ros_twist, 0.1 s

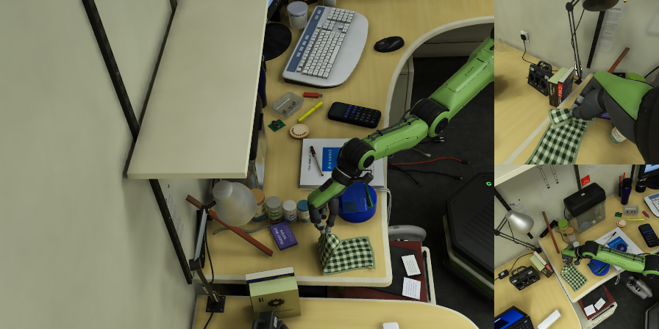R 829 -164 121, 28 34 -90, 86 -50 8, 0, tips 15 40 125, 16 53 126, 6 44 68, -10 41 60. Camera 1475 540 1452, -36 -57 -74, -77 63 -12

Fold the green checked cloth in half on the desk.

twist: {linear: {x: -0.063, y: 0.039, z: -0.025}, angular: {x: 0.08, y: 0.22, z: 0.06}}
gripper: {position: 0.000}
thumb: {thumb_x: 0.000, thumb_y: 0.000, thumb_z: 0.000}
index: {index_x: 0.000, index_y: 0.000, index_z: 0.000}
middle: {middle_x: 0.000, middle_y: 0.000, middle_z: 0.000}
ring: {ring_x: 0.000, ring_y: 0.000, ring_z: 0.000}
